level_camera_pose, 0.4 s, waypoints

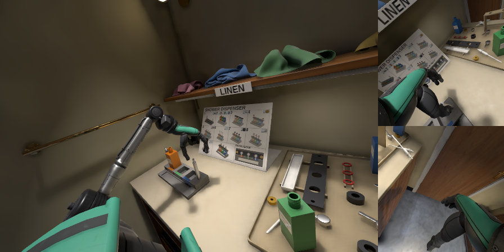R 370 346 -166, 0 100 0, 91 0 41, 96, tips 15 -12 123, 21 106 124, 4 106 125, -13 107 122, -28 104 102. L -43 263 517, 2 100 -8, -94 -1 -34, 63, tips 15 -8 124, 24 -86 125, 6 -86 125, -10 -40 66, -22 -39 60. Base. Head 67 9. Camera 440, -8 27 96, 96 27 0
R593586208500600500591500541096t500500500i500500500m500500500r500500500l500500500 L489566379502600492406499466063t500500500i500500500m500500500r500500500l500500500 B500500500 E500500

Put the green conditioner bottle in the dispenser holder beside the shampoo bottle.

R593587208 L513566349502599484401500487063i499500500r500500499
